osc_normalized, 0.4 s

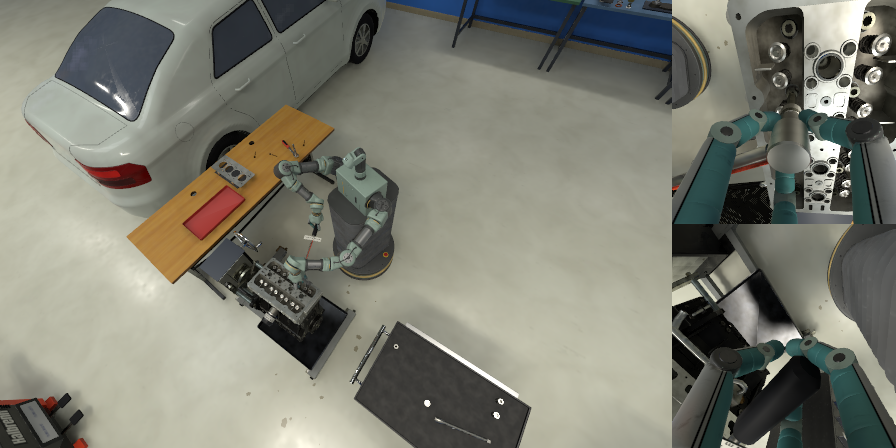R 356 -74 896, 21 -2 -98, -69 71 -16, 12, tips 0 -9 146, 9 6 147, -11 20 148. L 657 193 962, 9 2 -100, 73 68 8, 15, tips 0 24 145, 12 -4 146, -9 -4 145. Base. Camera 703 808 2515, -25 -43 -87, -78 62 -9

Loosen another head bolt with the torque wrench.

[0.100, -0.102, 0.013, -0.017, -0.008, 0.085, 0.96, 0.000, 0.000, 0.000, 0.000, 0.000, 0.000, 0.019, -0.058, -0.018, 0.005, -0.002, -0.004, -0.023, -0.002, 0.086, 0.62, 0.000, 0.000, 0.000, 0.000, 0.000, 0.000, 0.000, 0.000, 0.000, 0.000, 0.000, 0.000]
